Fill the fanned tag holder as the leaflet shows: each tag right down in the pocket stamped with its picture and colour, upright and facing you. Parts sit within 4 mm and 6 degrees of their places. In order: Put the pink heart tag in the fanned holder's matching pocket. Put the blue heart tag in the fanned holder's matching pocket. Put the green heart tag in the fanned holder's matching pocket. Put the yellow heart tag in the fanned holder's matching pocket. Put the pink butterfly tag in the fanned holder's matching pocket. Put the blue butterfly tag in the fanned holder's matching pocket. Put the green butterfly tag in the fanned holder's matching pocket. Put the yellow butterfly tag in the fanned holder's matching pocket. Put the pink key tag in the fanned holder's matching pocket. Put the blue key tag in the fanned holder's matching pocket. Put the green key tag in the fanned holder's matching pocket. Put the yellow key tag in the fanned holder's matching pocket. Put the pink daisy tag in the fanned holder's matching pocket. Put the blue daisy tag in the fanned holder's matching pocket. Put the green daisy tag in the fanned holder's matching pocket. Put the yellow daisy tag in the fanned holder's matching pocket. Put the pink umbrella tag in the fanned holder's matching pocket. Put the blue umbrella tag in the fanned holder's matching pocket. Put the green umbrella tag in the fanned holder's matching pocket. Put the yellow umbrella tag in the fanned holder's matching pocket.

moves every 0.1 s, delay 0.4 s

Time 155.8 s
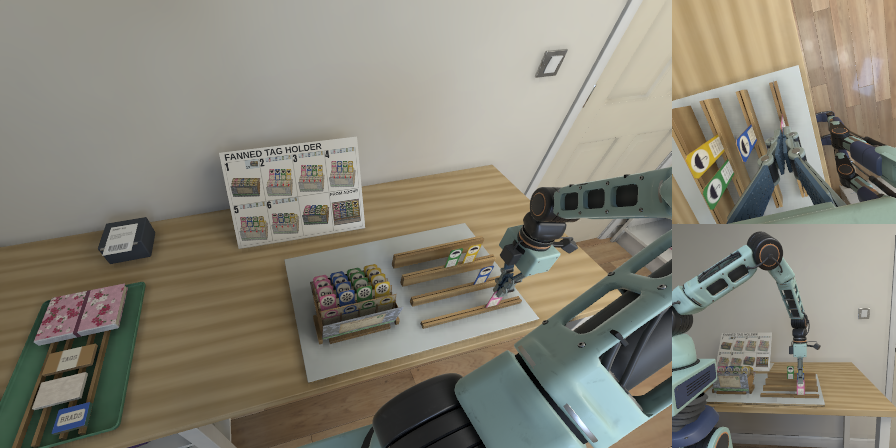C545 R603671363500600500526500404000e595543297 E485545

R462468493
R453479492498500500500
R448488491
R447493492
R446494491e478485500
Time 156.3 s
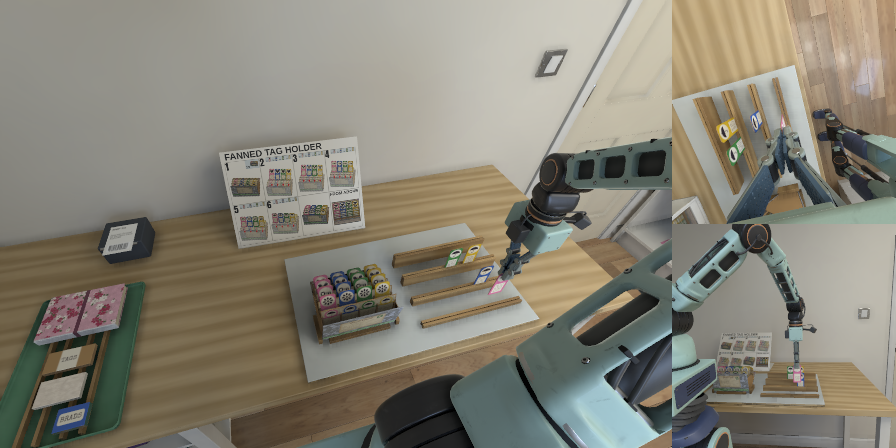C545 R597650362500600501526501404000e587530290 E485545

R447493491499500501500
R447493491
R447493491499500501500
R446493491
R446493491
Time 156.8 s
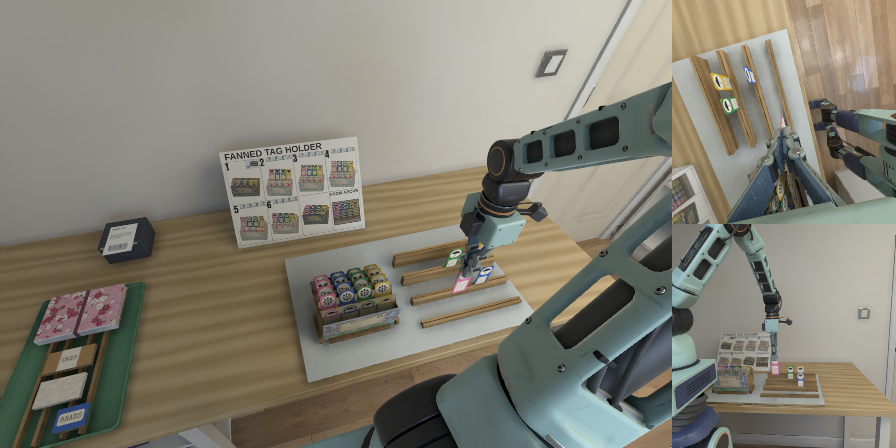C545 R569643357501600499526499404000e572518289 E485545

R447493492499500501500
R448493492e482495505
R447493491e483496506
R447494491499500500500e482497506
R447494491e482499509
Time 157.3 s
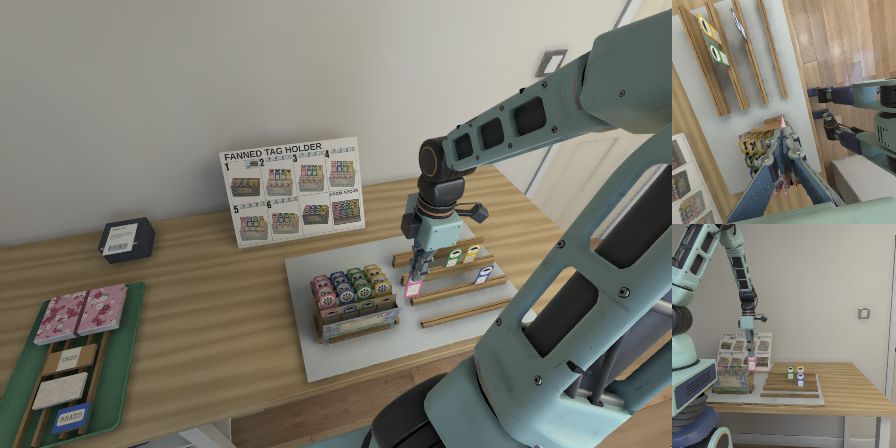C545 R537638352501600498526498404000e555510290 E485545

R449498492499500501500
R454505492
R469516495
R486522498
R497515499
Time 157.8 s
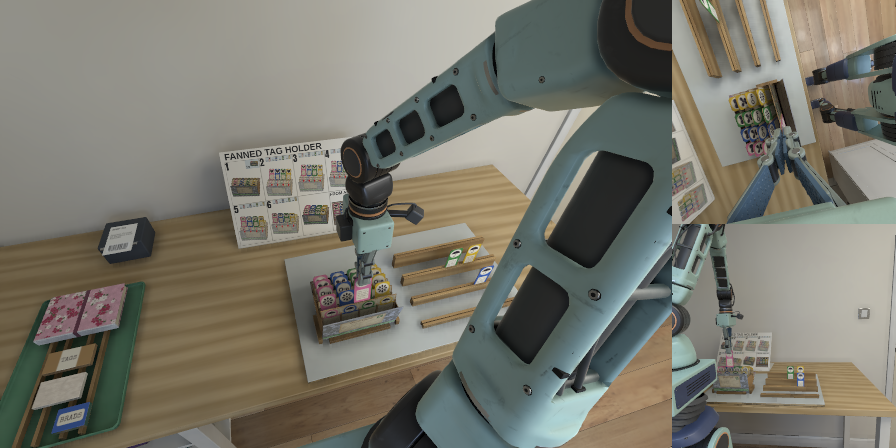C545 R511635347502600497526496404000e546508293 E485545

hold
hold
R500500500
R500501501
R499505503
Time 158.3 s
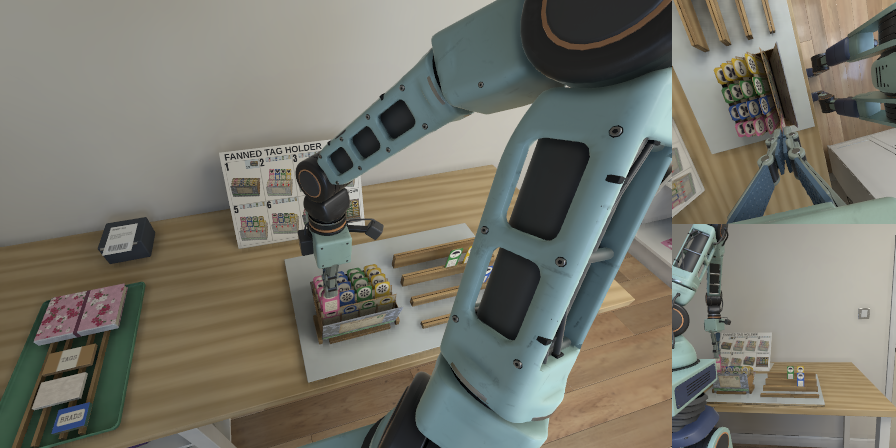C545 R497642344501600496526495404000e542511303 E485545

R499510504
R500514503
R500515501500500500500
R500521499
R500526499
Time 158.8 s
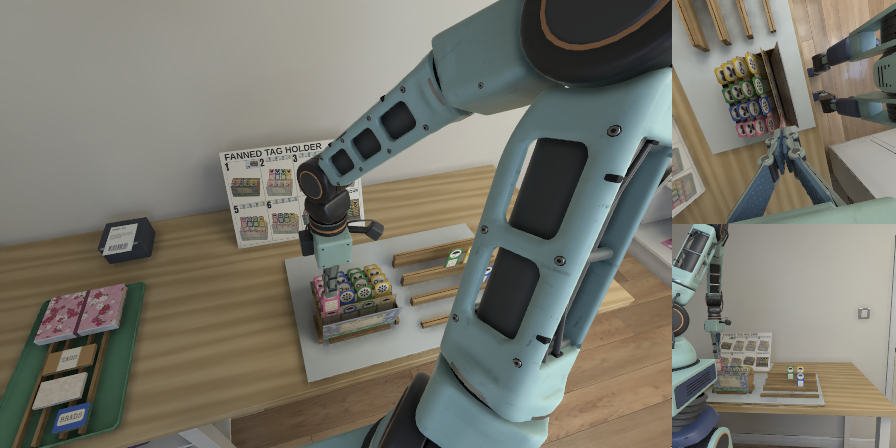C545 R497643345501600496526496404000e543512304 E485545

R500525498
R500520498
R500512499
R500505500500500500514
hold
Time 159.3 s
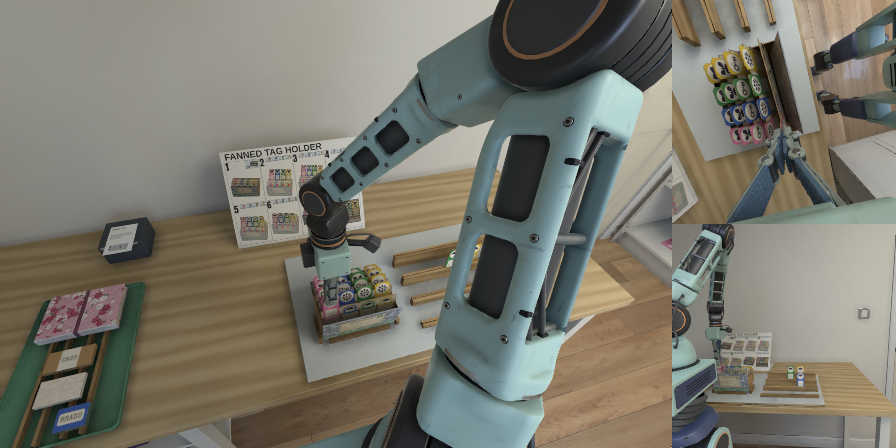C545 R497655345501600495526495404000e541518315 E485545

hold
R500500500
hold
hold
R501487501
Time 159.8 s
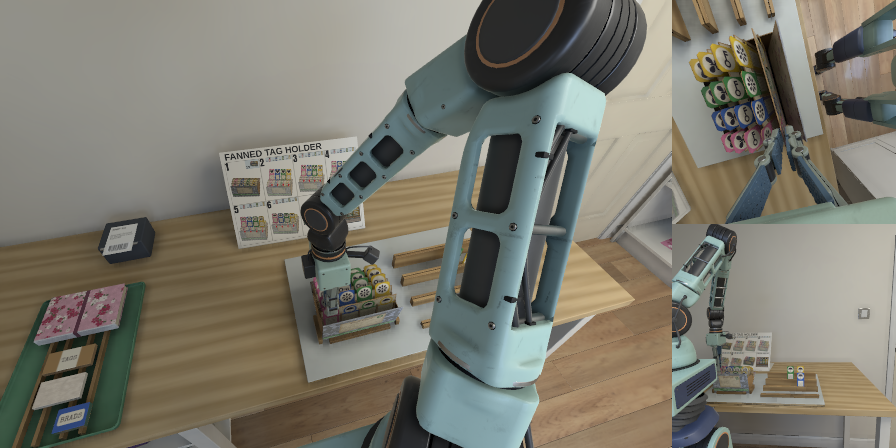C545 R497660345501600495526495404014e541520318 E485545

R505475503
R521477508
R537485513500500500500
R547495516e527500486
R550502515501500500500e528504492
R550505516
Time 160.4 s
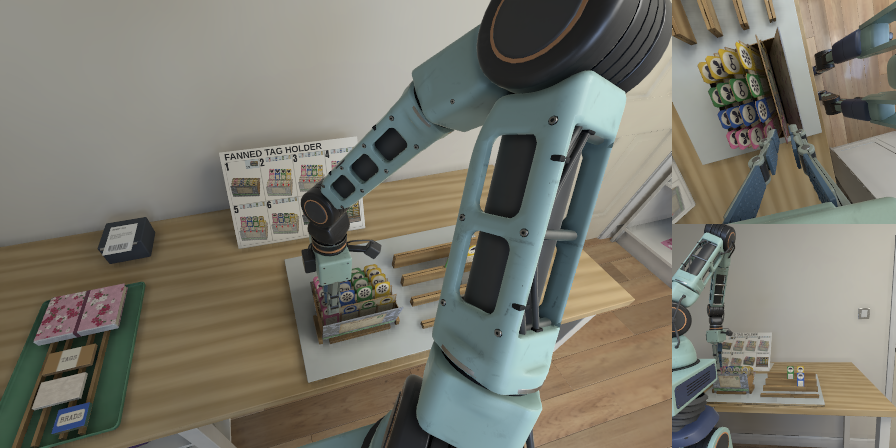C545 R499653346500600496526496404020e544516311 E485545

R550505517
R550505516
R551505516
R551505516501500499500
R550505516
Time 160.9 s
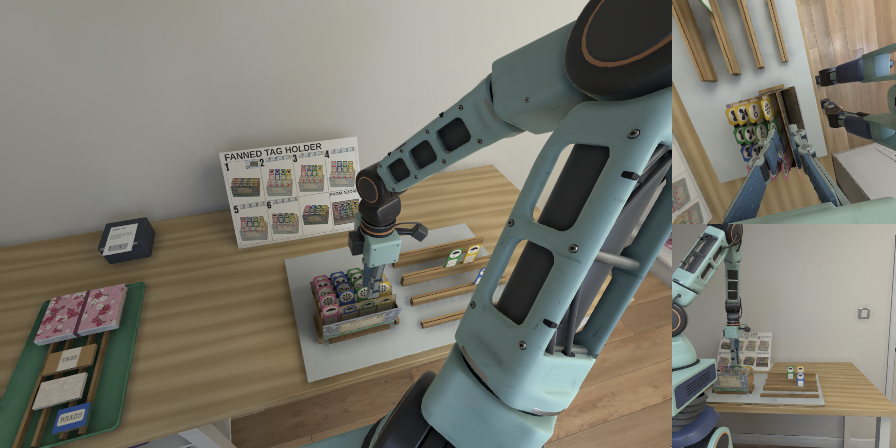C545 R522652354500600497526497404020e556517306 E485545

R549505516501500500500
R548505516e524515496
R550505516501500499500e524516497
R549504516501500499500e522516498
R550504516
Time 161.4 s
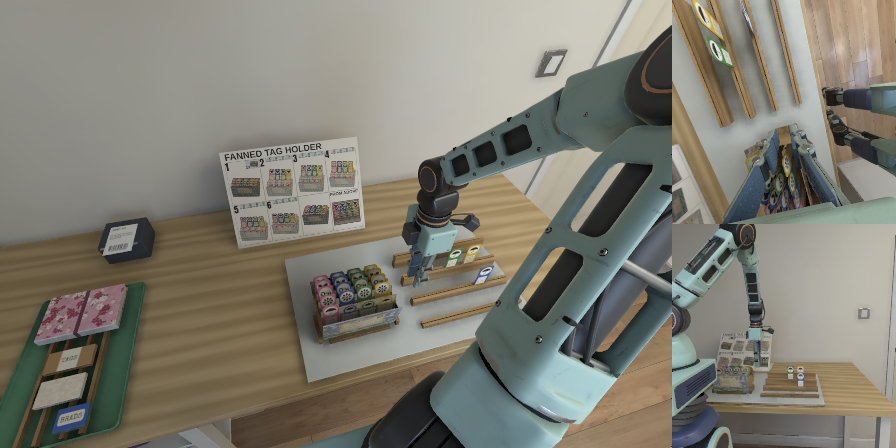C545 R552655363500600497526497404020e571524304 E485545

R549505516501500499500
R550505516502500499500
R547506515
R536508512
R523509508
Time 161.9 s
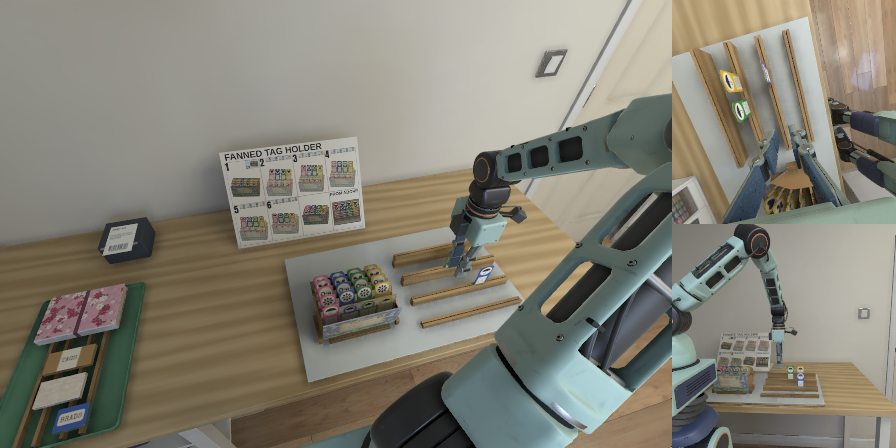C545 R576657371499600498526498404020e582532303 E485545

R511506504
hold
hold
hold
R500507501
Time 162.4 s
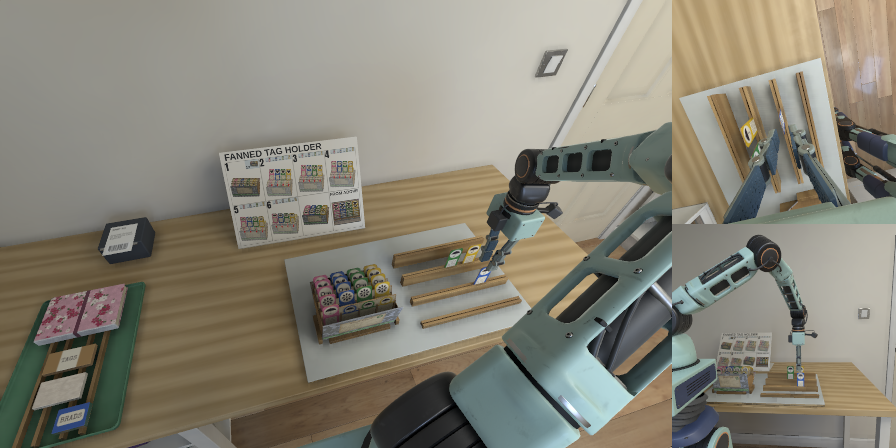C545 R599661378499600499526500403020e590543305 E485545

R500514502
R499517502
R500514500
R500508500
hold
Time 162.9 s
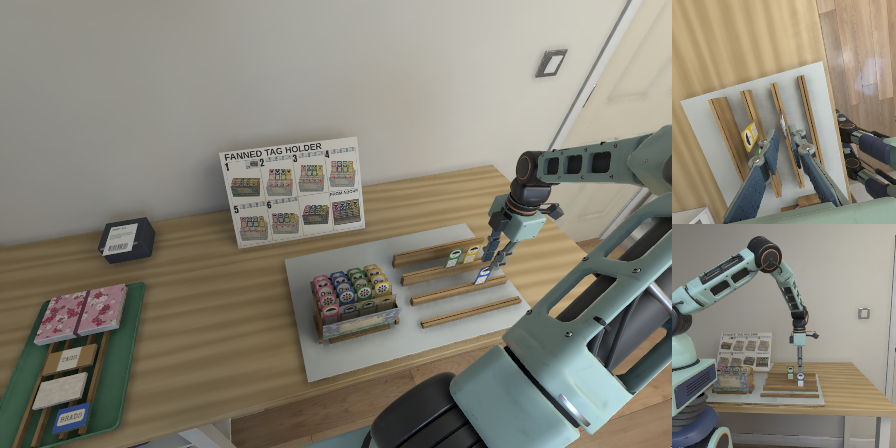C545 R599663379500600500526500404020e591544307 E485545

hold
R500500499500500500480
hold
R500500500
hold
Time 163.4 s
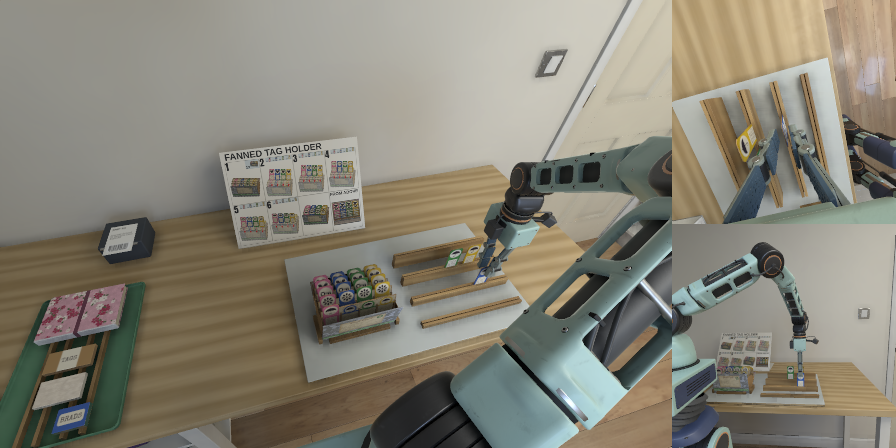C545 R599668379500600500526500403020e591547308 E485545

hold
hold
hold
hold
R500486500e501495493
